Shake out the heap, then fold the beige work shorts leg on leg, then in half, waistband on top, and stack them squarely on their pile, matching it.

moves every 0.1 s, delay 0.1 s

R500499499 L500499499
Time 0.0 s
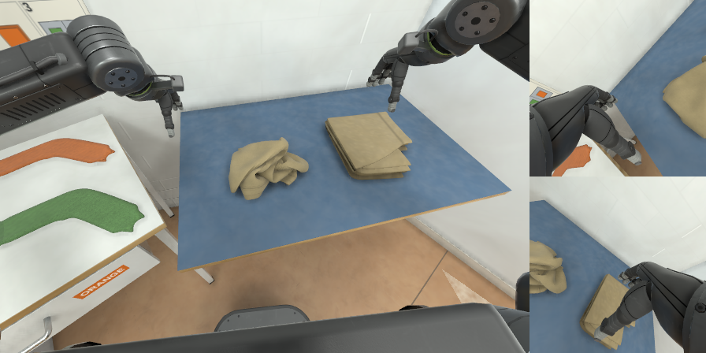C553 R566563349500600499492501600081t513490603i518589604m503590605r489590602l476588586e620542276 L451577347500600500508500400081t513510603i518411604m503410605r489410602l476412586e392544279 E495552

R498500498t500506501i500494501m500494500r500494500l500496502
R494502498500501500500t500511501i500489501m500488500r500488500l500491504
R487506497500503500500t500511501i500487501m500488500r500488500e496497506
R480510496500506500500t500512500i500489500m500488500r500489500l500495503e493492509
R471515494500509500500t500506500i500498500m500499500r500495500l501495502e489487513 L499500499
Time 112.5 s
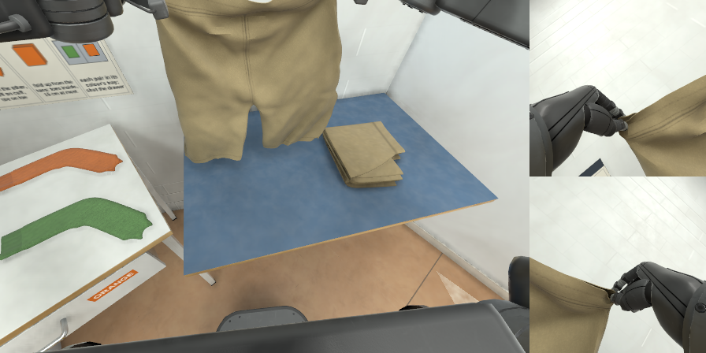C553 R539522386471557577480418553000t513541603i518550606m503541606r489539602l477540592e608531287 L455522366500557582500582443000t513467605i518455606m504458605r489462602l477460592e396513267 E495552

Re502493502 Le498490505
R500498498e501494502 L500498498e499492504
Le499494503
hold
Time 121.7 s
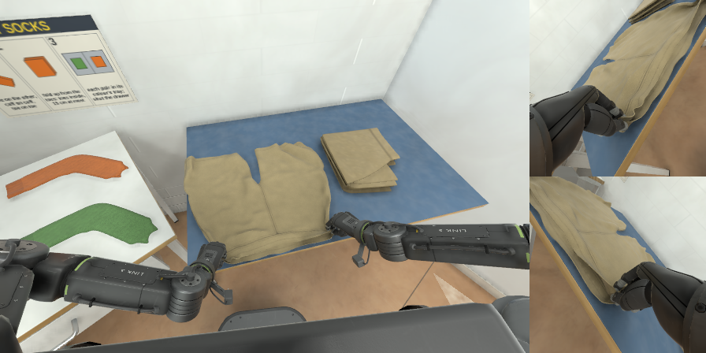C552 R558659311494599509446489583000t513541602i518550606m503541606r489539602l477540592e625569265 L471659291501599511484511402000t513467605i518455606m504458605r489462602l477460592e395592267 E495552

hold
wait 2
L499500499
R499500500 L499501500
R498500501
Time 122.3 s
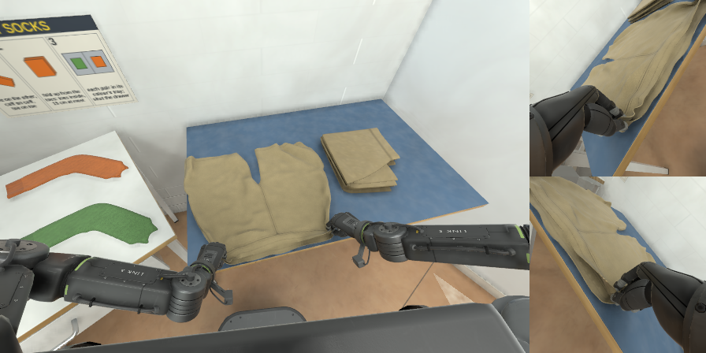C552 R558659311494599509446489583000t513541602i518550606m503541606r489539602l477540592e625569264 L471659290501599510484510402000t513467605i518455606m504458605r489462602l477460592e395592267 E495552

hold
R499500500
hold
hold
R500500498 L499501499
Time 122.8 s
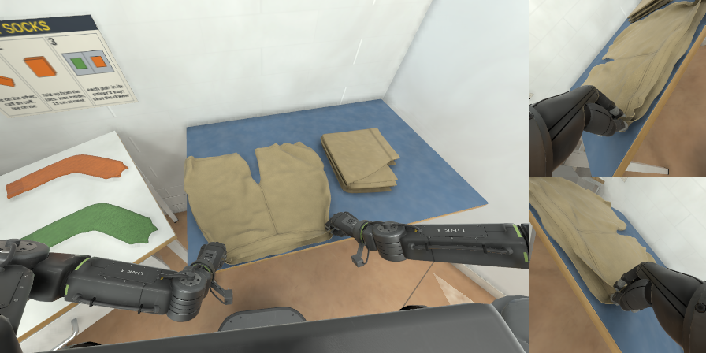C552 R558660312494599509446489583000t513541603i518550606m503541606r489539602l477540592e624569265 L471659291501599510484510402000t513467605i518455606m504458605r489462602l477460592e395592267 E495552

R501502497 L499502498
R501503496 L498503498
R501503495 L498504497
R501503495 L499504498
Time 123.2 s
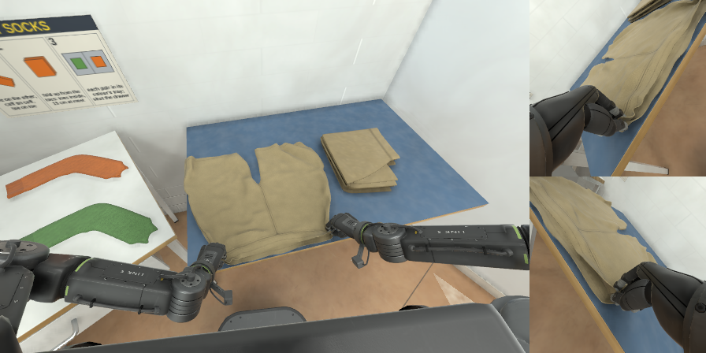C552 R558660311494599509446489583000t513541603i518550606m503541606r489539602l477540592e624569265 L471660290501599510484510402000t513467605i518455606m504458605r489462602l477460592e395593267 E495552

R501503496 L499504498
hold
hold
hold
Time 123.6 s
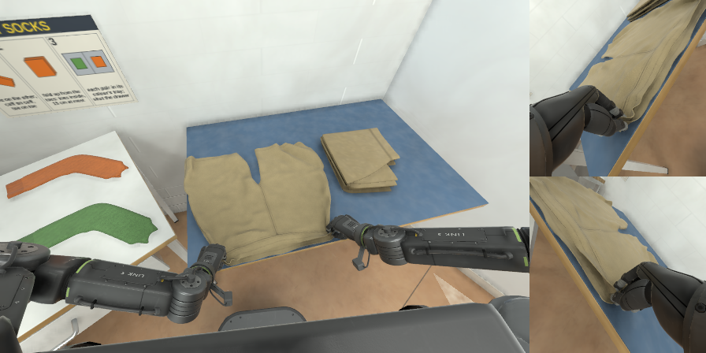C552 R558662310494599509446489583000t513541602i518550606m503541606r489539602l477540592e624570264 L471661290501599510484510402000t513467605i518455606m504458605r489462602l477460592e395593266 E495552

Rt506535474i498476488r500501500l500501500 Lt507456470i496528484m501512493
Rt504522486i498485493m501496496r499508502l498507501 Lt504469483i498517492m500503497r499493501l498494501
Rt500494500i499503499m500514500r498521502l497519502 Lt500497497i499495499m500487500r499483501l497480502
Rt499472502i500516500m500524500r499527501l500525500 Lt499520500i500480500m501480500r500475500l499475500
Rt499466502i500517500m500522500r500517499l502520499 Lt500525500i500478499m500477500
Rt499470501i500514500m500521499r502509498l502512498 Lt500524500i500480498m500484500r502489499l502490499
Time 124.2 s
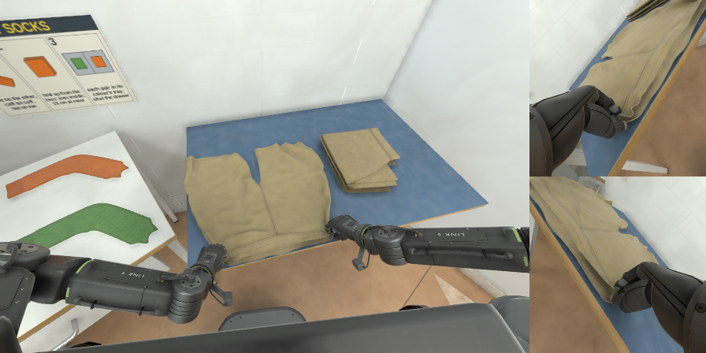C552 R558662310494599509446489583006t514535603i517556605m503552605r488557604l474557594e624570264 L471662290501599510484510402009t513469604i518449606m503446605r488446603l474443594e395593266 E495552

Rt500488500i500505500m500512499r501505499l501506499 Lt500510499i500492499m500493500r501493499l502493499
Rt500498500m500504500 Lt500502500
Ri500499500m500499501 Li500501500
Rt500502500m500497501 Li500501500
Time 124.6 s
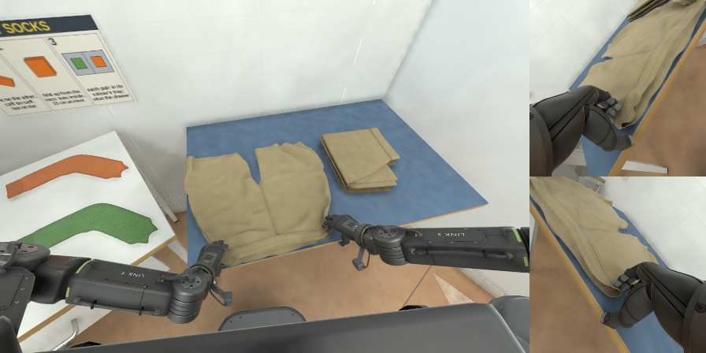C552 R558662310494599509446489583049t513509604i518569606m503571605r489568602l477570592e624570264 L471662290501600510484510402047t513490604i518431605m503431605r490433602l477431592e395593266 E495552

Lr500499500
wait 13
R499498499 L500498499
R499496499 L500496499
R499493499 L499493499
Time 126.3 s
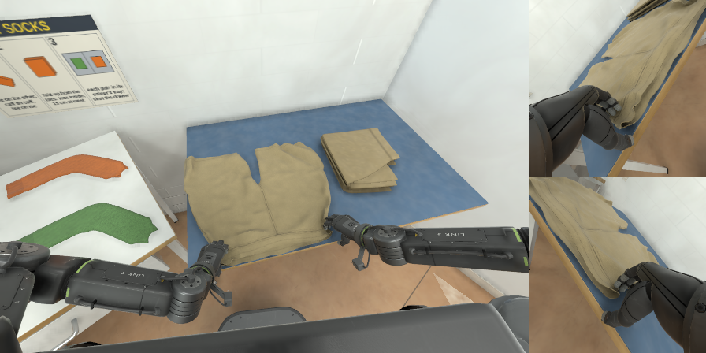C552 R558662310494599509446489583045t513510604i518568605m503568605r489568602l477570592e624570264 L471662290501600510484510402046t513490605i518432605m503432605r490432602l477430592e395593266 E495552

R500490499 L499490499
R500487499 L499487499
R500484499 L500483499
R499480499 L500480500e495491503
